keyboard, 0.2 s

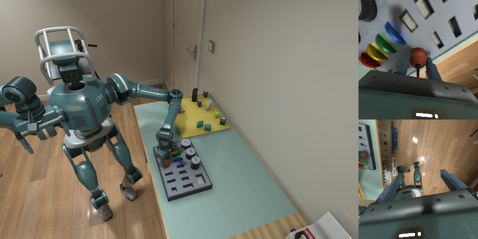R -438 530 477, 0 100 0, -73 0 -68, 110. L -52 913 688, 0 100 0, -56 0 -83, 40. Base. Camera 984, 2 66 75, 100 -2 0

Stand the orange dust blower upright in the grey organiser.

L> f5 x5
